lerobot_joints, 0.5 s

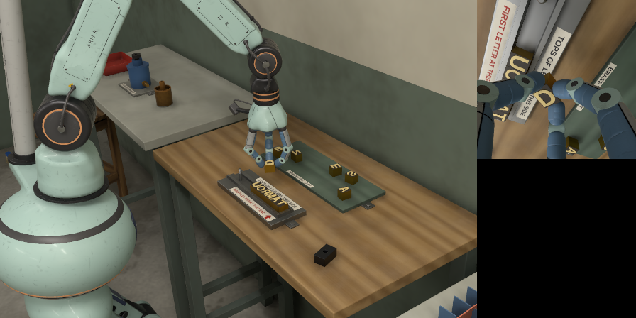R joints 25 17 116 6 40 -25, 373 -180 85, 0 0 -100, 100 -8 0, 15, tips 0 -22 146, 4 2 145, -18 11 146. Torso joints 269. Base. Camera -289 -1203 756, 43 76 -48, 85 -53 -8
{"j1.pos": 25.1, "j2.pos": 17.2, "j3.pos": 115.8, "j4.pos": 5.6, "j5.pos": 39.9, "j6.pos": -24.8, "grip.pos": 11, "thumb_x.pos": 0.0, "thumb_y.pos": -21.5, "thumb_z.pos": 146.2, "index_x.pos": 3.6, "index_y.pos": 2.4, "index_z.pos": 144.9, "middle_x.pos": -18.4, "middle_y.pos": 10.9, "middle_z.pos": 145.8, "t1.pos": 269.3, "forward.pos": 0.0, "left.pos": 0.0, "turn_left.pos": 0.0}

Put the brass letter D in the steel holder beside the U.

{"j1.pos": 24.5, "j2.pos": 13.1, "j3.pos": 125.4, "j4.pos": 5.2, "j5.pos": 34.7, "j6.pos": -53.2, "grip.pos": 1, "thumb_x.pos": 0.0, "thumb_y.pos": -16.3, "thumb_z.pos": 144.2, "index_x.pos": -0.1, "index_y.pos": -0.4, "index_z.pos": 142.3, "middle_x.pos": -13.0, "middle_y.pos": 6.2, "middle_z.pos": 143.0, "t1.pos": 269.3, "forward.pos": -0.1, "left.pos": 0.0, "turn_left.pos": 0.0}
